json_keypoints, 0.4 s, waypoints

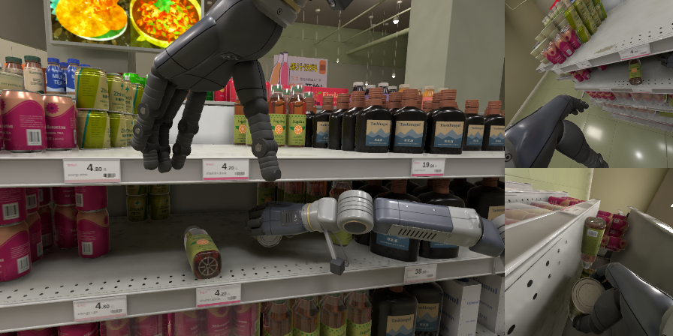R 666 -281 56, 70 -57 -43, 66 74 10, 58, tips 16 6 125, 21 79 125, 4 80 126, -12 73 122, -28 88 110. L 508 105 269, 0 0 -100, -100 0 0, 96, tips 15 12 123, 21 -106 124, 4 -106 125, -13 -107 122, -28 -104 102. Camera 333 319 299, 52 -84 -13, -85 -53 2
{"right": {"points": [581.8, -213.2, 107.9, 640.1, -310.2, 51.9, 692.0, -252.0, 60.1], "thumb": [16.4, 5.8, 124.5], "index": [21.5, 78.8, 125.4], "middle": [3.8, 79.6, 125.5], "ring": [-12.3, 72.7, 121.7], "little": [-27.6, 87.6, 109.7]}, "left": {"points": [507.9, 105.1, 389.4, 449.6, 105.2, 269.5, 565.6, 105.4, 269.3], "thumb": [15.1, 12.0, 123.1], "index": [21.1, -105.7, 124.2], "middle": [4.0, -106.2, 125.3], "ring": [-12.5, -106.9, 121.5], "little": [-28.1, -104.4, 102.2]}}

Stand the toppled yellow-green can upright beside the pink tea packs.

{"right": {"points": [601.6, -189.2, 113.3, 642.8, -291.8, 56.6, 693.9, -253.5, 60.5], "thumb": [15.8, 38.7, 119.6], "index": [20.4, 59.6, 122.3], "middle": [4.7, 67.7, 123.0], "ring": [-12.3, 72.2, 121.7], "little": [-27.6, 87.8, 110.0]}, "left": {"points": [508.2, 106.0, 389.2, 450.0, 106.0, 269.3, 566.0, 106.2, 269.1]}}
